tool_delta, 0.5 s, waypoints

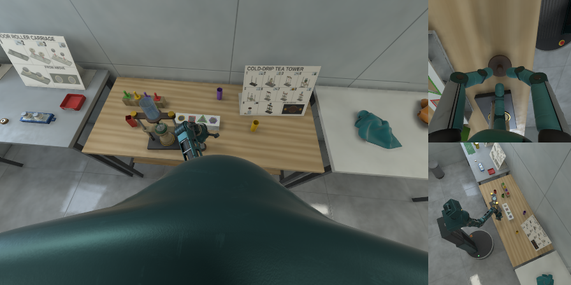R -75 816 386, 1 100 0, -66 0 -75, 30, tips 0 -23 152, 20 11 152, -20 11 153. Base. Camera 883, 0 90 43, 100 0 0

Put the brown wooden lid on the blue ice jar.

R501501536500500500501t500500500i500500501m500500500 B500500500
